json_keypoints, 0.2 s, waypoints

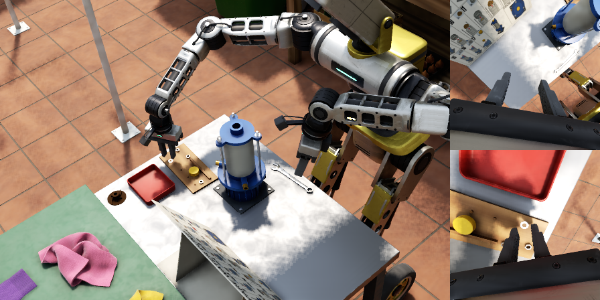R 493 -412 44, 0 0 -100, 50 -87 0, 22. L 388 114 337, 15 -21 -97, -80 -59 0, 50. Base. Camera 1080 853 1438, -38 -59 -71, -78 62 -10
{"right": {"points": [492.7, -411.9, 164.4, 482.6, -394.0, 44.4, 503.6, -430.5, 44.5]}, "left": {"points": [369.7, 139.1, 452.7, 360.2, 93.6, 336.7, 416.4, 135.1, 336.8]}, "base": [0.0, 0.0, 0.000]}

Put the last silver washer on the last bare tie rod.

{"right": {"points": [492.0, -411.2, 149.2, 481.9, -393.3, 29.1, 502.9, -429.8, 29.3]}, "left": {"points": [369.9, 139.0, 452.6, 360.4, 93.5, 336.6, 416.5, 135.0, 336.7]}, "base": [0.1, 0.0, 0.000]}
